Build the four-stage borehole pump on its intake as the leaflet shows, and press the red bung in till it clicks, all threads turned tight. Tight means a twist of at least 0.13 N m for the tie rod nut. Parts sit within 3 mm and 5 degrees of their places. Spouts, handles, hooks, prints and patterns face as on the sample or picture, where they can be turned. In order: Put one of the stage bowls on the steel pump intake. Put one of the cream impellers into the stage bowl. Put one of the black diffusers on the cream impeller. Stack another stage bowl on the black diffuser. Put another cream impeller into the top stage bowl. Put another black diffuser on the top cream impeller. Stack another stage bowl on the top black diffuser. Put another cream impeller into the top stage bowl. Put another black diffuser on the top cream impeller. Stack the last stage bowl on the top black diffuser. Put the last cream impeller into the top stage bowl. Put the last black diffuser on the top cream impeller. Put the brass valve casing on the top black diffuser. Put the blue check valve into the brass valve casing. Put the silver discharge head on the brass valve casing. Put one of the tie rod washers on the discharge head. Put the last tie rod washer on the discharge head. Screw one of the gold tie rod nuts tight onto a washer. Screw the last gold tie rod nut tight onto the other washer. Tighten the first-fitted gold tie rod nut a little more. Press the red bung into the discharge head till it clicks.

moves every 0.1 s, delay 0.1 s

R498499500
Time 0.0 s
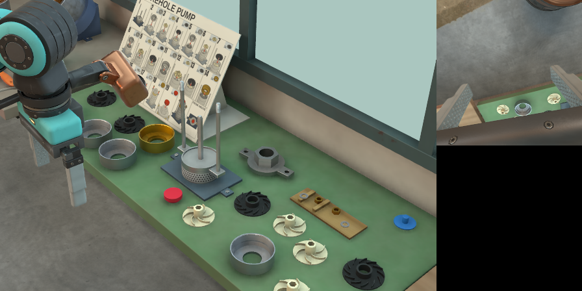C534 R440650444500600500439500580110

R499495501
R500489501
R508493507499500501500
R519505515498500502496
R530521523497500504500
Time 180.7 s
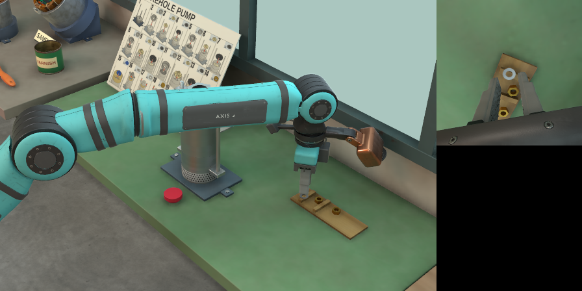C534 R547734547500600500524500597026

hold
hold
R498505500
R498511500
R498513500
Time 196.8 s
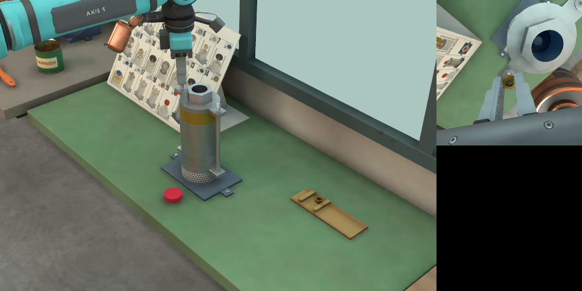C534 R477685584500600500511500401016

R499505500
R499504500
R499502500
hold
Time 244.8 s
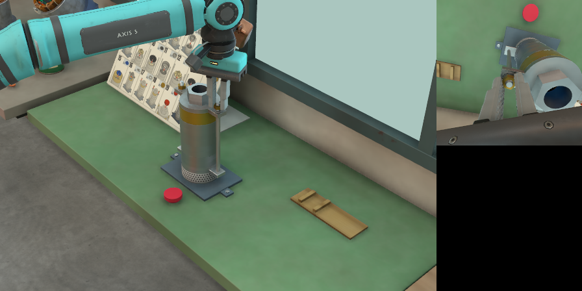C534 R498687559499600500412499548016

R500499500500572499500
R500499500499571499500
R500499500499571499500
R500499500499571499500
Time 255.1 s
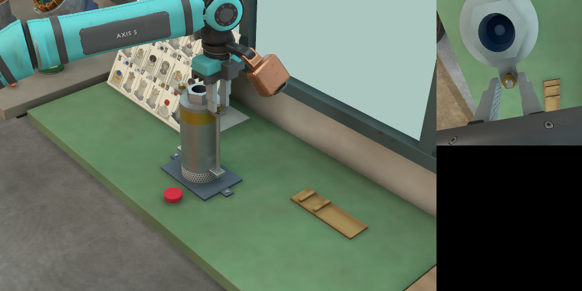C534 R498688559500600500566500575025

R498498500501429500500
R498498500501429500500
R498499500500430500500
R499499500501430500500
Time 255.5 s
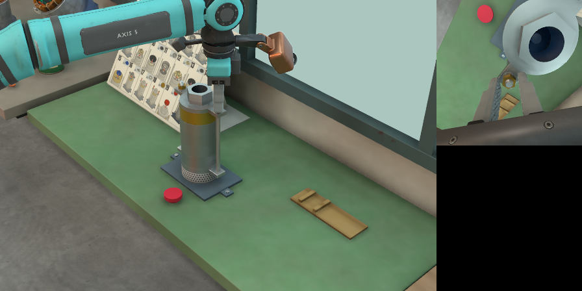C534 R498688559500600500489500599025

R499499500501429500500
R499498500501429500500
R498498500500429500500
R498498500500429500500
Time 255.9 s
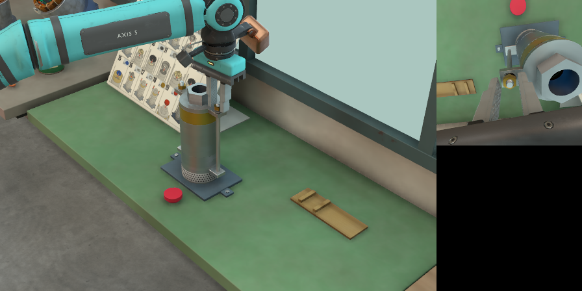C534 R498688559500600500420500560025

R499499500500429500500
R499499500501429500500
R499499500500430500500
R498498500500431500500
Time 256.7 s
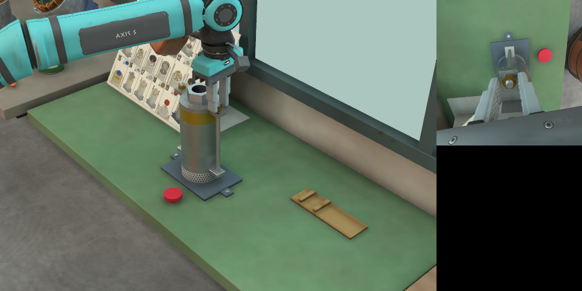C534 R498688559500600500438500421025

hold
hold
R498498500500499500500
R499498500500500500487
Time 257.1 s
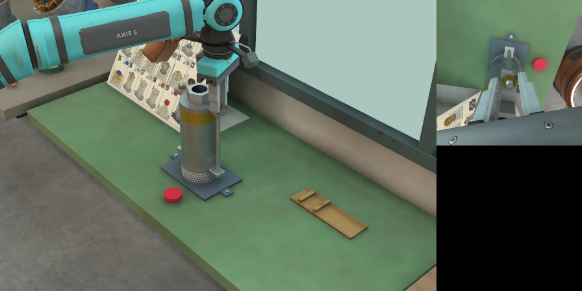C534 R498688559500600500456500410025

hold
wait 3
R499499500500500500494
hold
hold
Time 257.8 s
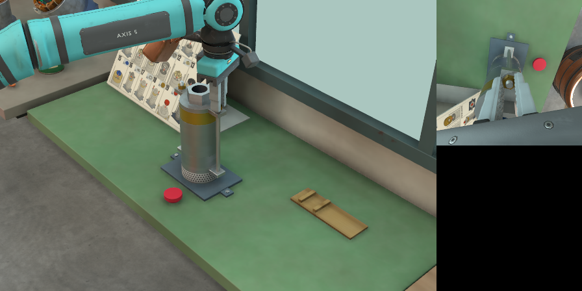C534 R498688559500600500456500410016

R499499500500522500500
R499499500500545500500
R499499501500563500500
R499499501500569499500
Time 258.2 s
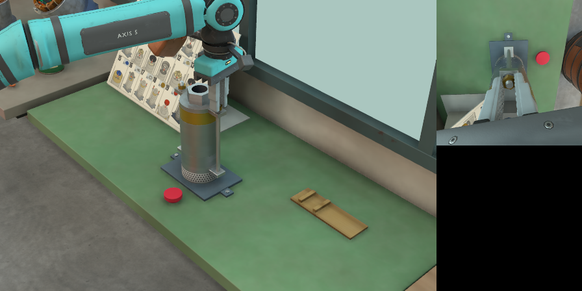C534 R498688559499600500432499427016

R499499501500571499500
R499499501500571499500
R499499501500571499500
R499499501500571499500
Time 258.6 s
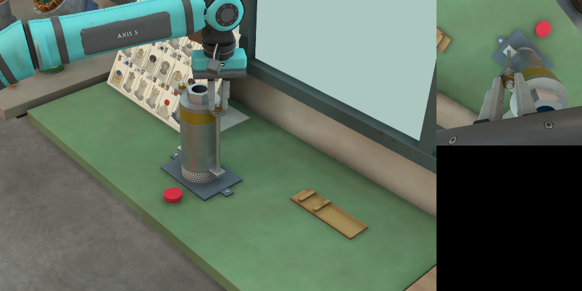C534 R498688559499600500400499499016

R499499501500571499500
R499499501500571499500
R500499501500571499500
R500499501499571499500
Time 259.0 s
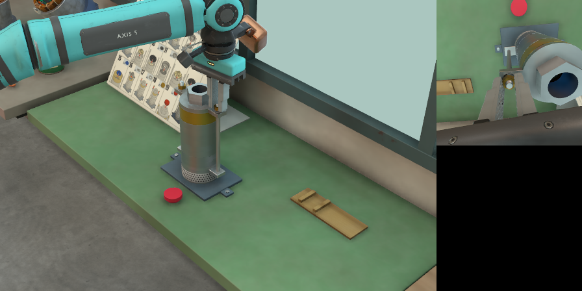C534 R498688559499600500431499572016

R500499500499571499500
R500499500499571499500
R500499500499571499500
R500499500499572499500
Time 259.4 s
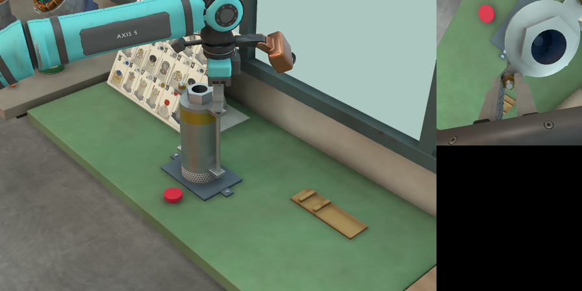C534 R498688559499600501506500600016

R500499500499572499500
R500499500499571499500
R500499500499571500500
R500499500499571500500
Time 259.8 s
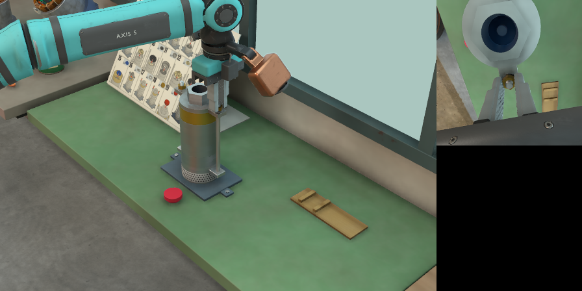C534 R498688559500600501577500564016

R499499500499571500500
R499499500499571500500
R499499500499571500500
R499499500499570500500
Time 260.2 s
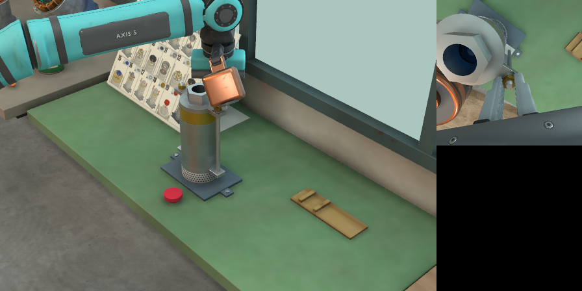C534 R498688559500600500599500487016

R499499500500562500500
R499499500500552500500
R499499500500537500500
R499499500500524500510
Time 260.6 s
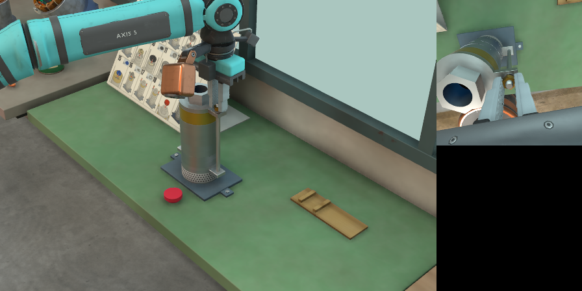C534 R498688559500600500568500427016

R499499500500512500509
hold
hold
R498498500500497500500
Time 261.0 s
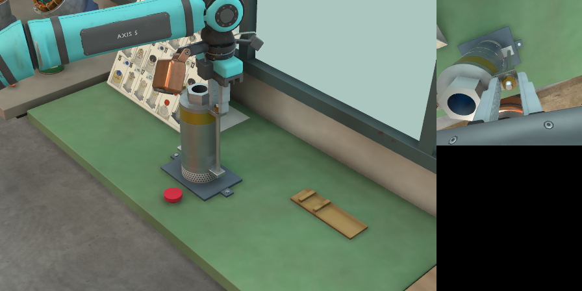C534 R498688559500600500556500417025

R498498500500478500500
R498498500500456500500
R499498500500439500500
R499498500500431500500
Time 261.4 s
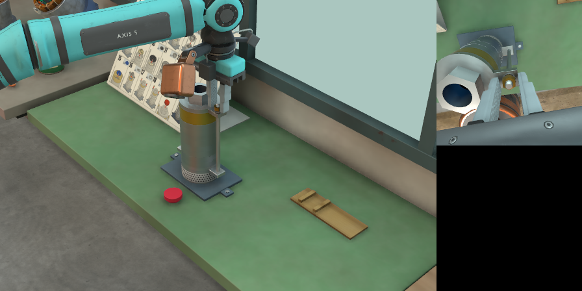C534 R498688559500600500578500437025

R499498500500429500500
R498499500500429499500
R498499500500429499500
R498498500500429499500
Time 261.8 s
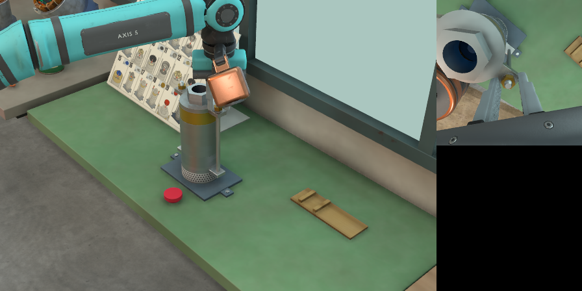C534 R498688559500600500599500514025

R499498500500429500500
R499498500500429500500
R499499501501429500500
R498498501501429500500
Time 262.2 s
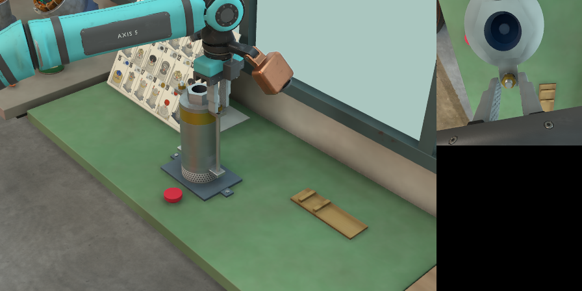C534 R498688559500600499557501582025

R498498500501430500500
R498498500501430499500
R498499500501429499500
R499499500500429500500
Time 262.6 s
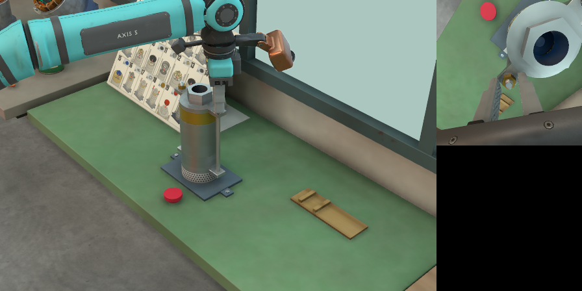C534 R498688559500600500480500598025

R499499500500429500500
R499499500500429500500
R498498500501429500500
R498498500500429500500
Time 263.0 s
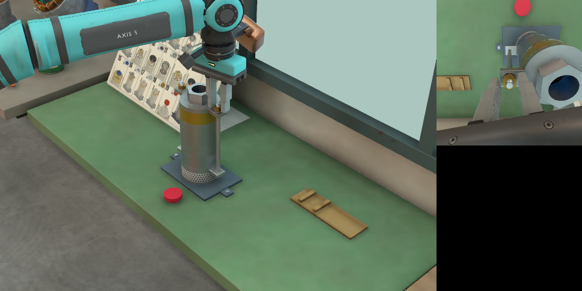C534 R498688559500600500414500552025

R499498500500430500500
R499499500500430500500
R499498500500429501500
R498498500500430501500
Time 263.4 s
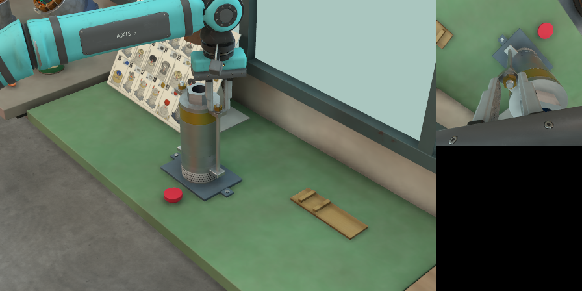C534 R498688559500600500404500473025

R498498500500438501500
R498499500500449500500
R499499500500464500500
R499499500500477500500
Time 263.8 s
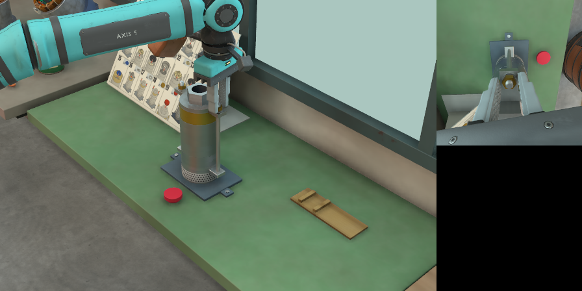C534 R498688559500600500443500418025

R499498500500488500500
hold
hold
R498498501500500500487
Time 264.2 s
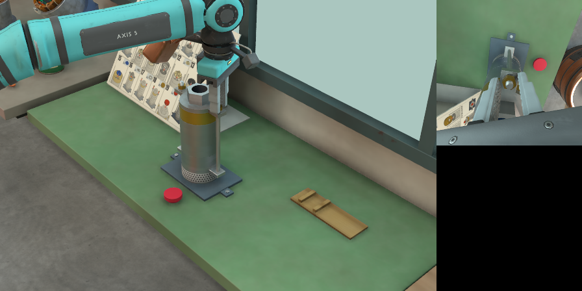C534 R498688559500600500456500410025

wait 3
R499499500500500500494
hold
hold
R499499500500523500500
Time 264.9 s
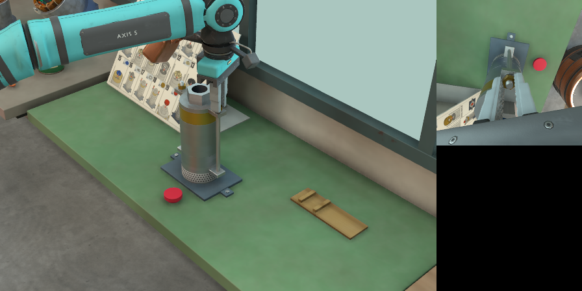C534 R498688559500600500456500410016

R498499501500546500500
R498499501499563500500
R499499501500568500500
R499499501500570500500
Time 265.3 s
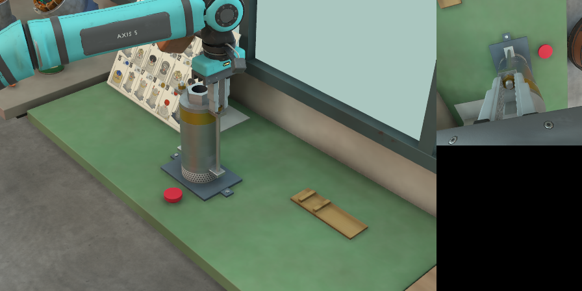C534 R498688559499600500418499442016

R499499501500571499500
R499499501500571499500
R499499501500571499500
R499499501500571499500
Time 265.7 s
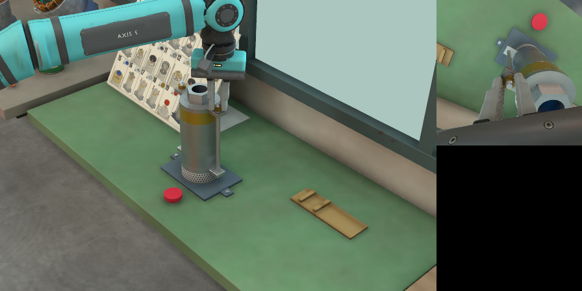C534 R498688559499600500402499520016

R499499501500571499500
R500499501500571499500
R500499501499571499500
R500499501499571499500
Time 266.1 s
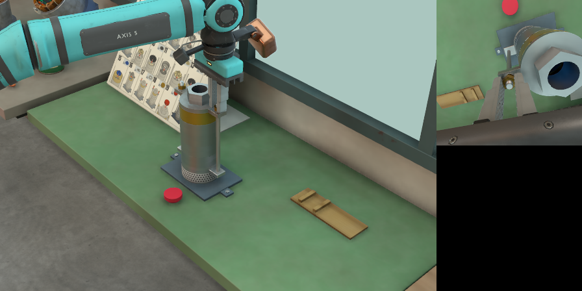C534 R498688559499600500448499585016

R500499501499571499500
R500499500499571499500
R500499500499571499500
R500499500499571499500
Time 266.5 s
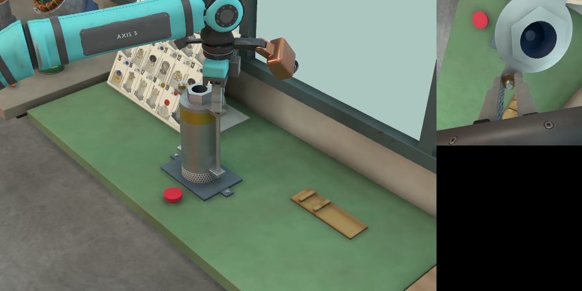C534 R498688559499600501527500596016

R500499500499571499500
R500499500499571499500
R500499500499570500500
R500499500499570500500
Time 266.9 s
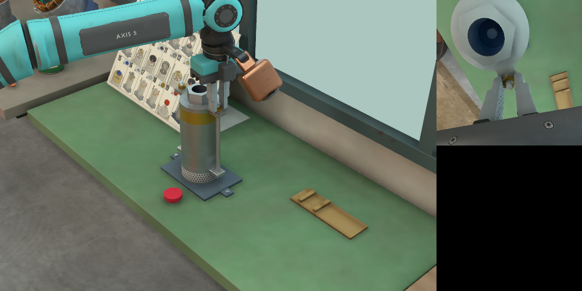C534 R498688559500600501589500546016

R499499500499571500500
R499499500499571500500
R499499500500570500500
R499499499500562500500
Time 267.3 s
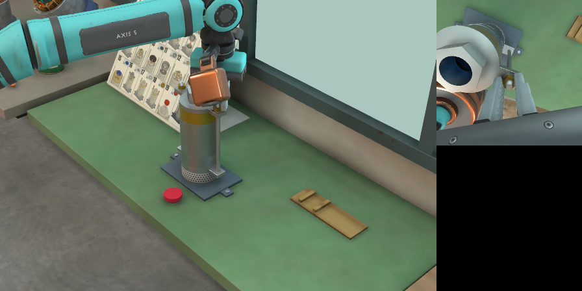C534 R498688560500600500594500467016

R499499499500551500500
R499499499500536500500
R499499500500523500510
R499499500500512500509
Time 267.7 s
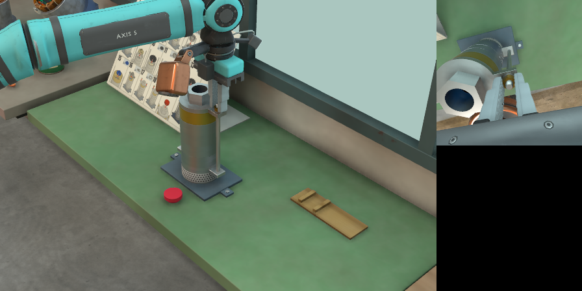C534 R498688559500600500562500421016

hold
R498498500500502500500
R498498500500497500500
R498498500500478500500
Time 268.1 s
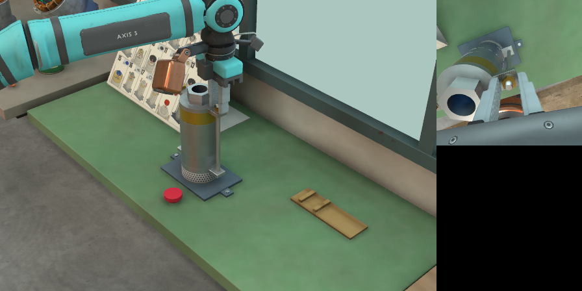C534 R498688559500600500556500417025

R498498500500456500500
R499499500500439500500
R499499500500433500500
R499499500500431499500
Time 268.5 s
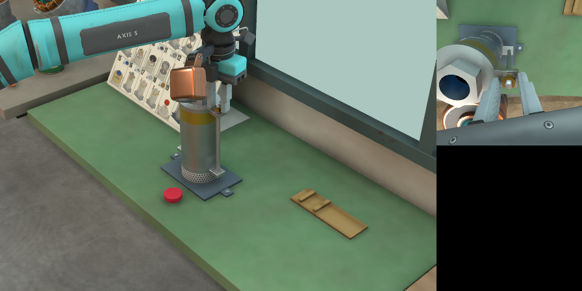C534 R498688559500600500588500453025

R498498500500430499500
R498498500500430499500
R498498500500430500500
R499499501500430500500
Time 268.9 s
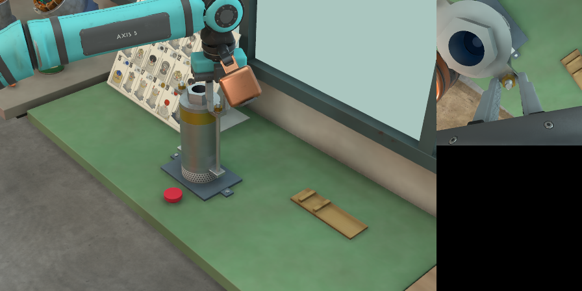C534 R498688559500600500595500531025

R499498501500430500500
R498498500500430499500
R498498500501431499500
R498498500501431500500
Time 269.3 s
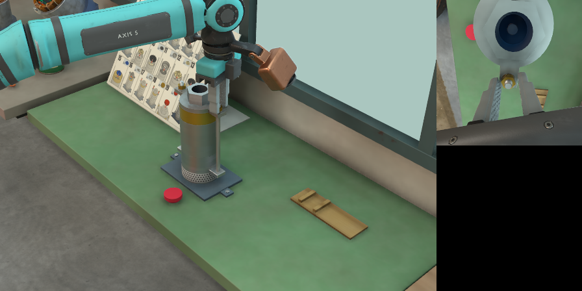C534 R498688559500600500543501590025

R499499500501432500500
R499499500500439500500
R499499500500449500500
R498498500500464500500
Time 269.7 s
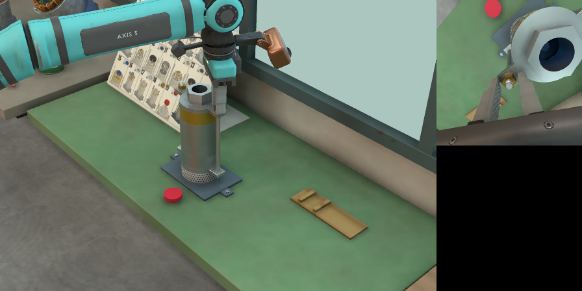C534 R498688559500600500469500595025

R498498500501477500500
R499498500501488500500
hold
hold
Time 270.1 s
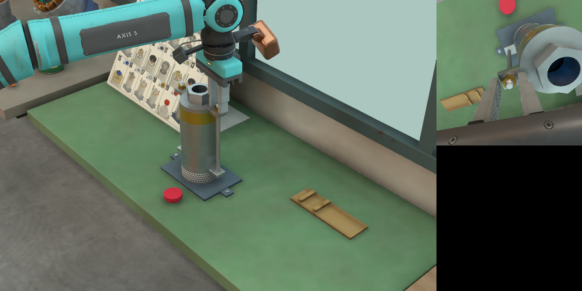C534 R498688559500600500445500583025

R498499500500500500482
hold
hold
hold
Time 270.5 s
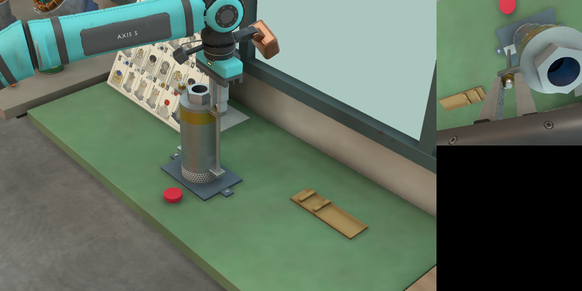C534 R498688559500600500444499583016

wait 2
R498498500500520500500
R498499500500540500500
R498499500499556500500
R498499500499561500500
